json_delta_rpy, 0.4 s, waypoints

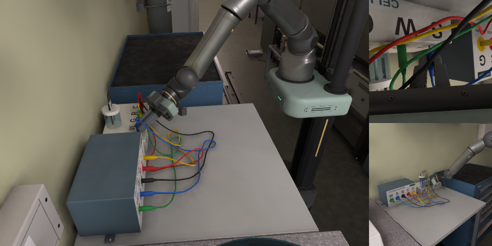R 697 371 80, 73 52 -45, -58 82 0, 10. Camera 589 1093 587, -4 -82 -57, -100 7 -3

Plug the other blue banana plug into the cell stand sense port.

{"arm": {"position": {"x": -0.3, "y": -0.2, "z": -6.3}, "rotation": {"roll": -0.7, "pitch": 0.6, "yaw": 0.1}, "grip": 0.00}}
